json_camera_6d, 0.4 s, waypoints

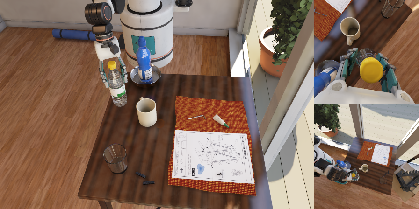R -167 -102 1005, 14 85 51, -95 27 -18, 61. Camera 853, -5 -66 -75
{"arm": {"position": [-0.167, -0.102, 1.005], "rotation": [0.290, 0.459, -0.839, -0.946, 0.268, -0.181], "gripper": 0.061}}

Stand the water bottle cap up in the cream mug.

{"arm": {"position": [-0.166, -0.131, 0.962], "rotation": [0.244, 0.469, -0.849, -0.961, 0.234, -0.147], "gripper": 0.054}}
